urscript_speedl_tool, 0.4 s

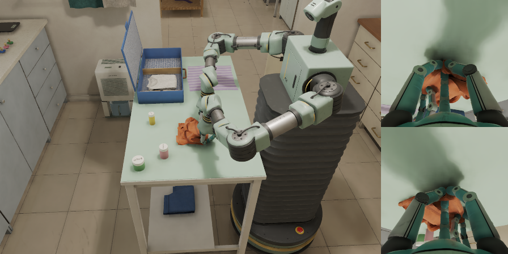R 64 995 1158, -6 99 -13, 54 -8 -84, 8, tips 0 -5 148, 9 7 149, -16 10 146. L 65 995 1034, -8 99 13, -47 8 -88, 8, tips 0 8 147, 7 -8 148, -15 -9 146. Base. Camera 1855, 0 66 75, 100 1 0

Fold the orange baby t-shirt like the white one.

speedl(in_tool([-0.008, 0.001, -0.028, 0.00, 0.00, 0.00]), a=5) # right
rq_move(255) # right
set_thumb([0.000, 0.000, 0.000]) # right
set_index([0.000, 0.000, 0.000]) # right
set_middle([0.000, 0.000, 0.000]) # right
speedl(in_tool([-0.006, 0.000, -0.028, 0.00, 0.00, 0.00]), a=5) # left
rq_move(255) # left
set_thumb([0.000, 0.000, 0.000]) # left
set_index([0.000, 0.000, 0.000]) # left
set_middle([0.000, 0.000, 0.000]) # left
set_base([0.000, 0.000, 0.000])
